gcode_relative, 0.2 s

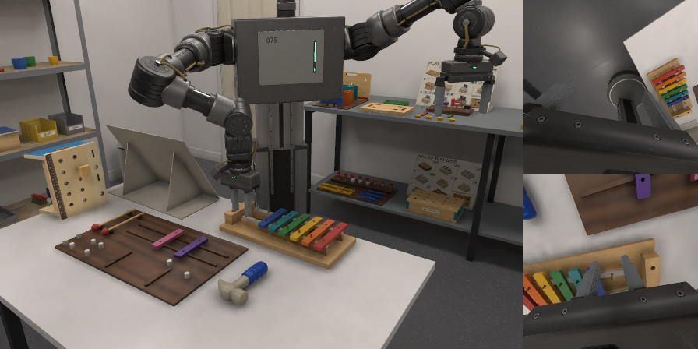R 392 -203 106, 0 0 -100, -69 -72 0, 36. L 537 353 401, 0 0 -100, 0 -100 0, 110. Base. Camera 1507 -284 643, -93 12 -36, 14 99 -3

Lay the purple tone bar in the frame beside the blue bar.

T1 G91 G1 X14.3 Y-46.3 Z-0.1 A0.0 B0.0 C0.3 S35.8
